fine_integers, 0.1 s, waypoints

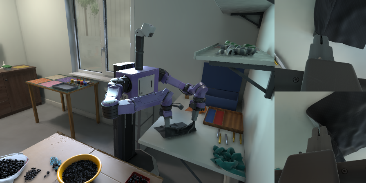R 411 -127 97, 2 16 -99, -69 72 10, 2. L 508 63 102, 0 -16 -99, -95 31 -5, 2. Base. Camera 887 -968 651, -62 71 -33, 75 67 2
41072,-12709,9739,-11350,28318,2146,236,50771,6303,10249,17798,-24633,2055,190,0,0,0

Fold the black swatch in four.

39075,-11687,9834,-12598,27725,1871,520,48747,7379,10344,16466,-25525,2457,506,-7,0,-13
